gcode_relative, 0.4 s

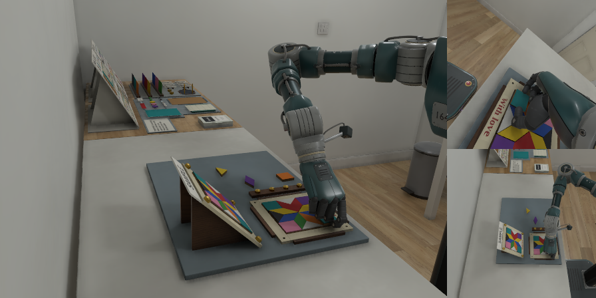R 374 -30 842, -5 -7 -100, 2 100 -7, 20, tips 17 22 107, 17 70 108, 7 44 64, -10 42 58, -22 41 52. Base. Camera 831 564 1287, -31 -88 -37, -94 33 2

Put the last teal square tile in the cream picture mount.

G91 G1 X0.0 Y0.0 Z0.0 A0.0 B0.0 C0.0 S20.2
M100 (thumb) 0.1 -4.2 1.3
M100 (index) -0.6 4.3 1.4
